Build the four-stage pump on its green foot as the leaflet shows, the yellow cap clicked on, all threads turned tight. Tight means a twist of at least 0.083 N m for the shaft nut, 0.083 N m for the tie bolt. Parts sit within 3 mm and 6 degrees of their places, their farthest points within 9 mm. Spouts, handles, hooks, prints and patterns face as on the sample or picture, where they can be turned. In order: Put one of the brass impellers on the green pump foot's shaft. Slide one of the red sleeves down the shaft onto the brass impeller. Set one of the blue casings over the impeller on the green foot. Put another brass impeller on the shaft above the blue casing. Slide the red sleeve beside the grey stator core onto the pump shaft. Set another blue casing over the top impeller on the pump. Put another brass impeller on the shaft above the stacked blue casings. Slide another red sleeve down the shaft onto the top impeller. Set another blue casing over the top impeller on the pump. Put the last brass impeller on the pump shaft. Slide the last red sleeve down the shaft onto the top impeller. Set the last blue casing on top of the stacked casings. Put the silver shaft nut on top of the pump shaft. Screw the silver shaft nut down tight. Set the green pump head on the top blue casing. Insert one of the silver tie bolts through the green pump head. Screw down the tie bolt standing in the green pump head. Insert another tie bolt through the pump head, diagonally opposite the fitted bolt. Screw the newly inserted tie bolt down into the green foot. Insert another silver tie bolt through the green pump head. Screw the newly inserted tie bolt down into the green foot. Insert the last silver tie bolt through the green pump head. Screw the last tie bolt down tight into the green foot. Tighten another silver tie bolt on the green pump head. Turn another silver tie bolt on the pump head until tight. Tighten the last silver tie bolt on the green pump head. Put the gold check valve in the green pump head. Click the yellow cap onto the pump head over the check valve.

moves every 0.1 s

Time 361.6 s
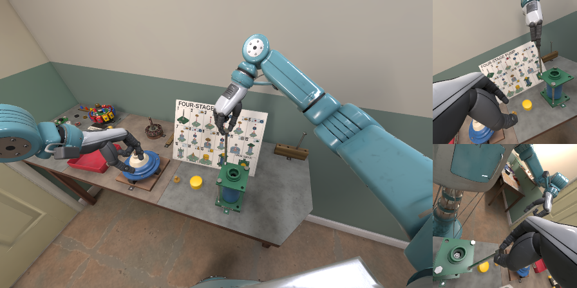C546 R506584346500600500422500438004t516534624i516560625m507545562e568559316 L445587316533594492478500403015t515474625i515432626m507456574e372556245

R500499501
hold
Rt502513496i501490497
hold
R501500500
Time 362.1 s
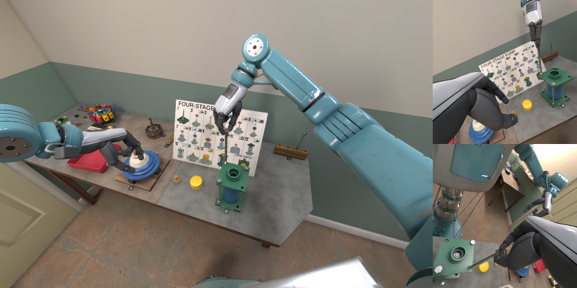C546 R506584347500600500422500438003t516534624i516560625m507545562e568558316 L445587316533594492478500403015t515474625i515432626m507456574e372556245

hold
hold
hold
R499499500
R499499499
